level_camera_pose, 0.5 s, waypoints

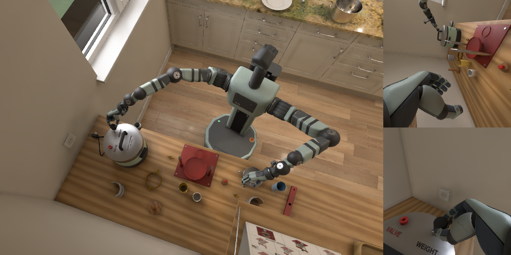R -470 1253 525, -14 74 -66, -98 0 21, 15, tips 13 19 104, 13 56 105, 6 38 53, -8 36 47. L 302 1242 182, -24 84 -48, 97 16 -20, 44, tips 13 -10 104, 18 -67 105, 3 -67 105, -10 -68 102. Base. Camera 1527, 0 93 38, 100 0 0
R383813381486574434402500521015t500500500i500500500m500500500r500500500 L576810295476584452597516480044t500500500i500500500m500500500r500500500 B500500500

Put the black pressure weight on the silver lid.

R382816377485574435403500522000t503529490i505473489r500499501 L576810295476585452597517481045
